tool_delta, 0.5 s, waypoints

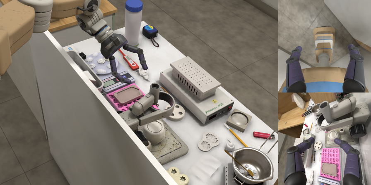R 43 748 849, 67 61 -41, -72 42 -55, 55, tips 0 -36 146, 0 35 147. L -492 574 786, 0 100 0, 98 0 -17, 126, tips 0 75 146, 0 -74 147. Camera 1010, 5 70 71, 100 -7 0

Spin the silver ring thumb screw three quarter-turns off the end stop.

R501503500498499502501t500500500i500500500 L500500500500500500500
